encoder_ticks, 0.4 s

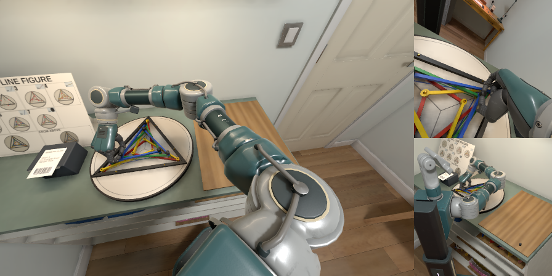R joints 83 24 -88 64 125 -86 -92, 550 -15 48, -4 5 -100, -64 77 6, 3, tips 18 33 106, 19 58 109, 6 45 63, -10 42 56, -22 42 51. Torso joints 623. Base. Head -45 51. Camera 108 -56 518, 44 -44 -78, -71 -71 0
2988,2320,1042,2777,3470,1066,998,3,18,33,106,19,58,109,6,45,63,-10,42,56,-22,42,51,623,0,0,2048,1537,2629

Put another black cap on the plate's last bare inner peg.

2988,2319,1042,2775,3470,1065,997,6,18,31,106,19,59,109,6,45,63,-11,42,57,-21,42,51,623,0,0,2048,1538,2629
